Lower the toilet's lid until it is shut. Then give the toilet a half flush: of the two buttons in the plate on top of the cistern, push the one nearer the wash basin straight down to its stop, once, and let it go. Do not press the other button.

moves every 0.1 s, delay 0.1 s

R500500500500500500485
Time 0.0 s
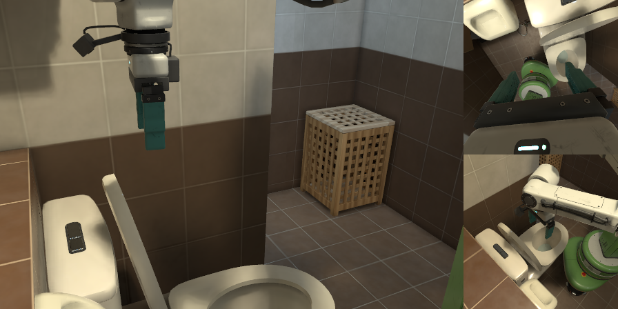C523 R466563408498600497471503596094e518493346

R493501500499502501500
R483502500497504502500
R469504500494507504500
R457505500491510506500
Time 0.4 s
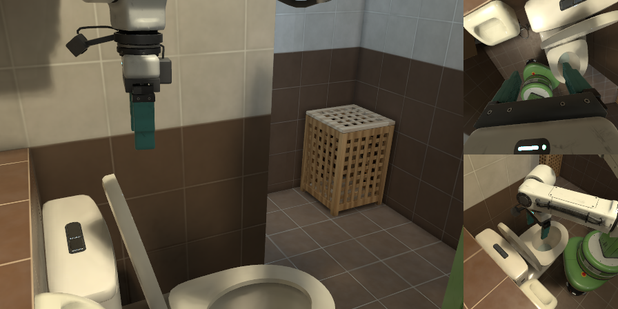C523 R461564408496600494474505597080e514493346

R450505500489512507500
R448504501489513507500
R450503502489514506500
R452502504488515505500e460505516
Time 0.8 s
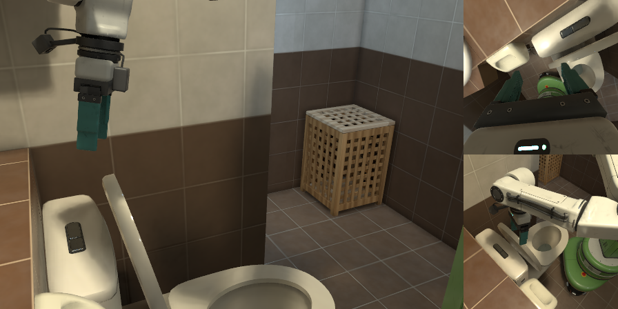C523 R440566409484597481491518598079e494492351

R455501506488515504500e464511518
R458500507489515503500e469512518
R462497509489515502500e471509518
R467496511489515501500e472505518
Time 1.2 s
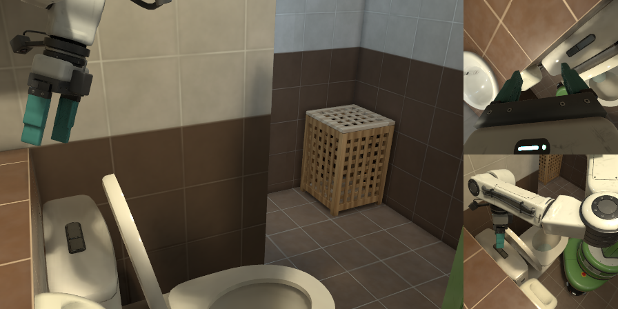C523 R421566412474592469512535593079e478495359

R472494514489516501500e474501518
R476492515490516500500e477499517
R481490518491516498500e480502516
R486488520492517497500e481497516
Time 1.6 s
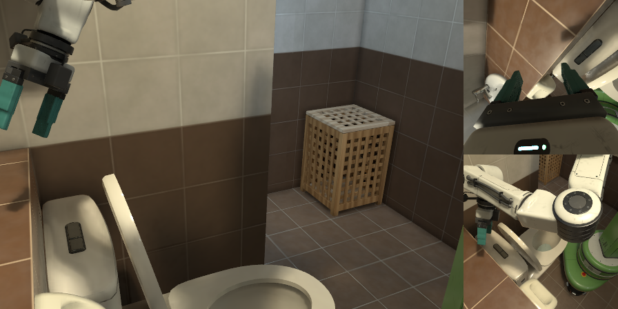C523 R409564418466586462532548581079e467496367

R494486522492517496500e483495514
R500483525493517495500e485496513
R507482528495517494500e487498513
R513479530496517494500e489499511
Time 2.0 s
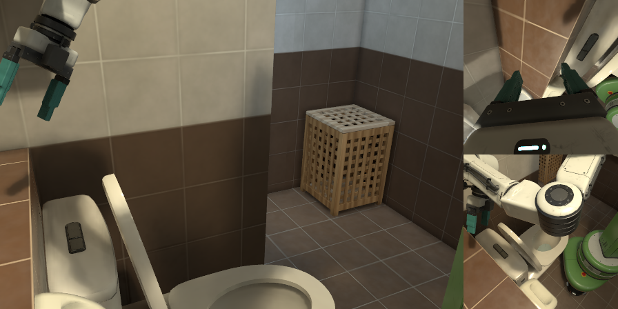C523 R407557428462584463555553564079e459495373

R520478531497517493500e489500513
R526476533498516492500e489502512
R530475534499516492500e488501513
R533476533500515493500e487497514
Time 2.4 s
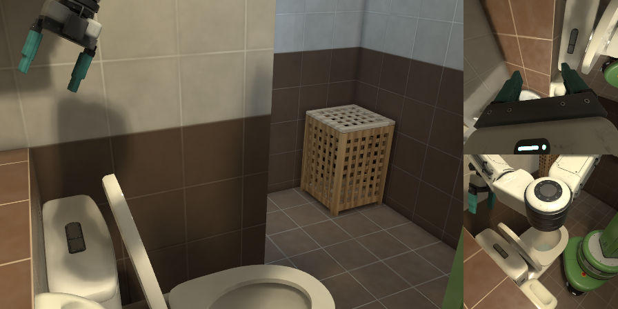C523 R417547442462587469574549546079e455495378

R530480527501512494500
R523484520501509495500
R514490512501505497500
hold
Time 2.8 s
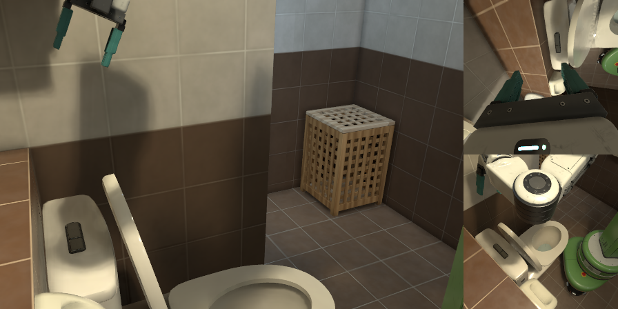C523 R428539452464590476585542533079e450493384

hold
hold
R500502500
R500505500e500506500
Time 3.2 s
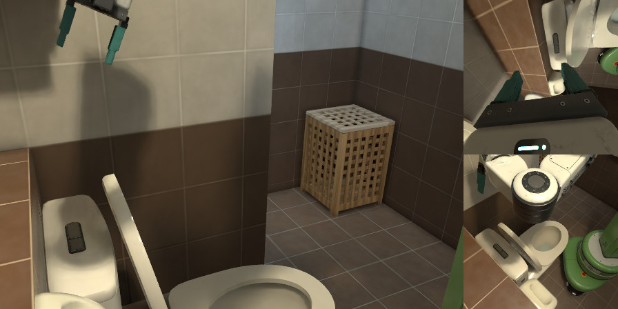C523 R429539453465591476585542533079e449492384

R500510500e500511500
R500515500e500516500
R500520500e500519500
R500524500e500523500
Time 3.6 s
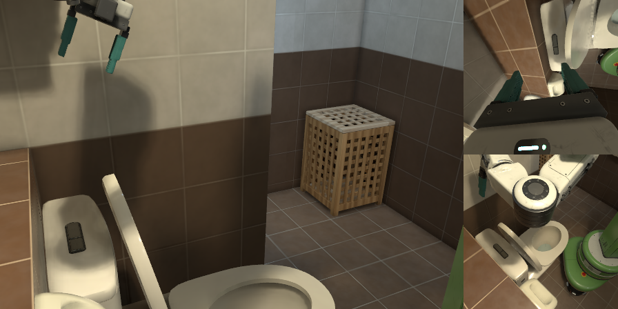C523 R429545453465591476585541533079e449497384

R500526500e500524499
R501525500e500524499
R501524500e500524500
R500522500e500523500
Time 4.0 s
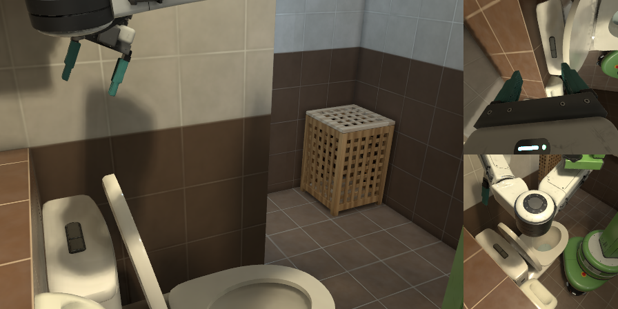C523 R429556453465591476585542533079e450507384

R500521500e500522500
R500521500e500522500
R500521500e500522500
R500522500e500522500
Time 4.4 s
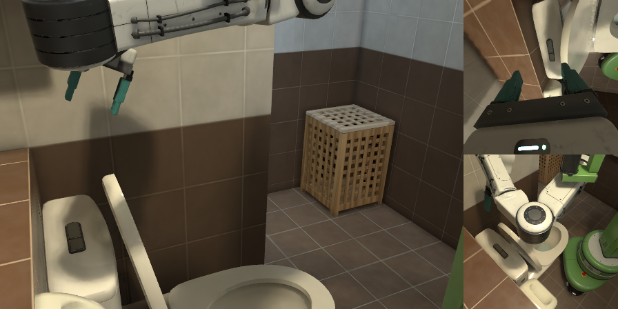C523 R429565453465591476585542533079e450517384

R501521500e500522500
R501521500e500522500
R500521500e500521500
R500520500e500521500
